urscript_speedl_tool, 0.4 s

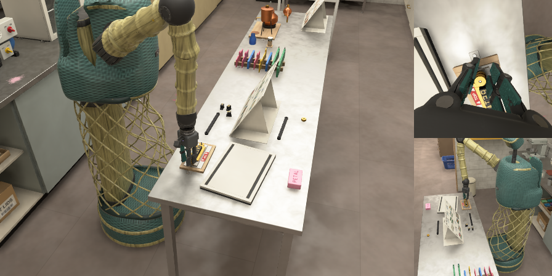R -90 1096 1315, 1 100 -1, -62 1 79, 25. Base. Camera 1149, 0 60 80, 100 1 0

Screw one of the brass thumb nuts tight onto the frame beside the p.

speedl(in_tool([-0.001, 0.011, 0.002, -0.02, 0.01, 0.62]), a=5)
rq_move(221)
set_base([0.000, 0.000, 0.002])
